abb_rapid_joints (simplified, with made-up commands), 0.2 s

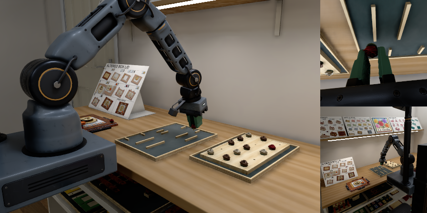R joints 5 42 98 8 24 -19, 588 -37 874, 27 3 -96, -12 99 0, 17. Torso joints 518. Base. Camera -180 -663 1165, 66 71 -22, 73 -68 -1
MoveAbsJ [5.2,41.9,98.5,7.8,24.2,-18.8], v10, fine, tool0;
g_MoveTo 16.8;
Set_torso [517.6];
Set_base [0.0,0.0,0.0];

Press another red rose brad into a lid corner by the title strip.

MoveAbsJ [-0.9,39.0,104.2,5.7,21.0,-13.1], v300, fine, tool0;
g_MoveTo 13.1;
